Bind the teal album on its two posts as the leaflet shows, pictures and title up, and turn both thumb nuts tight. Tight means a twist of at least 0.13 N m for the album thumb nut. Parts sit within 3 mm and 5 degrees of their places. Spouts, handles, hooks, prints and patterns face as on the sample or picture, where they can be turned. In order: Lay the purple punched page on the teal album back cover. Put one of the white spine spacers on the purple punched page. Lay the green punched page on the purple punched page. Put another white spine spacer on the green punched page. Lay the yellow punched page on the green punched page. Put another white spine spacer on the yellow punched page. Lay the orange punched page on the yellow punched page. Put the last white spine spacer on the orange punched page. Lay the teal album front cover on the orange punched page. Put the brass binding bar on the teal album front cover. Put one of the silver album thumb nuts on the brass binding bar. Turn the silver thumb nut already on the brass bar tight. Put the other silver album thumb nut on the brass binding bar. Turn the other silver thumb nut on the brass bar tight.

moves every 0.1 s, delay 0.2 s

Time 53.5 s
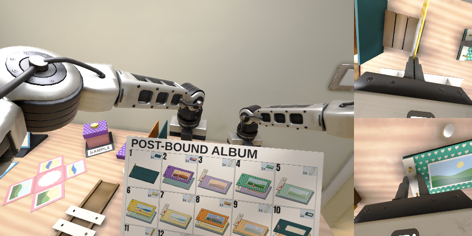C530 R564615360500600500600500497023e592533299 L510590350501598518598503480001e457517294

R500500501500500500510
R500500500500500500509
R500498500
R500487500
R498475499500499500500
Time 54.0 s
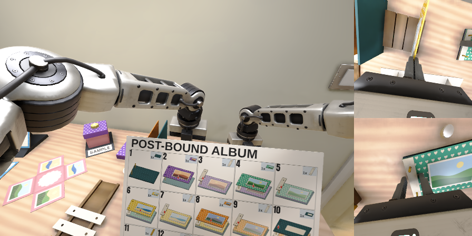C530 R564615360500600500600500497032e592533299 L510590350501598518598503480001e457517294

R491465494504495500500
R483459488509491500500
R477458484512488500500
R475460482512487500500 L500501500
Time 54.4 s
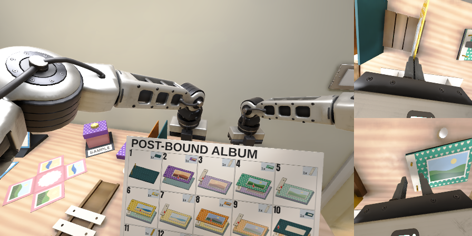C530 R562606359500600503600500500032e595527297 L510590350501598518598503480001e457517294

R474461482512487500500 L500492500
R473460482513487500490 L500480500499500500500
R473459481513486500500e508480485 L496467498495497497500
R474459481512486500500 L492461495491493493500
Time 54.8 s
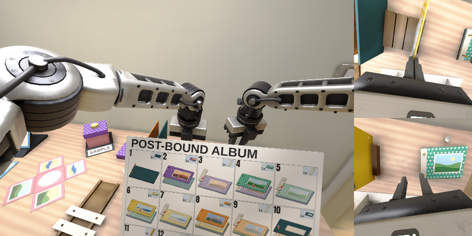C530 R552587351498598521598498518032e602517289 L510589350501598518598503479001e457516294

R473460481512487500500 L489460494489491491500
R473461481512487500500 L489460492488491490500
R474462481513487500500 L489459492488491490500
R473463481513487500500 L488459493488491490500
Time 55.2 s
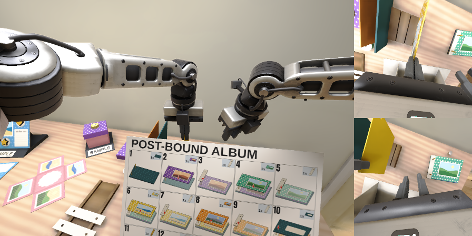C530 R540570343492592539592492537022e605510283 L507574348508599507599493488001e452511293

R472465481512486500500e498485492 L488459493488491490500
R472466481512486500500e497484492 L488460493487491490500
R473466481513487500500e497486492 L489459493487490490500
R473467481513487500500e496487493 L489459493488490490500
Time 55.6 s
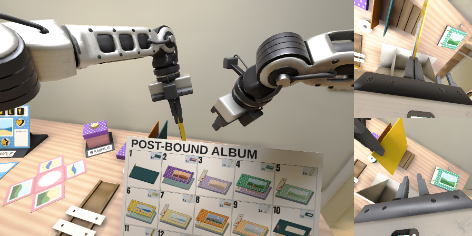C530 R528553335483582554583483553022e605504279 L502556345524597491597477504001e445508292

R472467480513486500500e495487494 L489459493488491490500
R472466480513486500500e495486494 L488461494487491490500
R473467480512487501500e494487494 L489470494487491490500
R475469481511488501500e494489495 L489481494488491490500
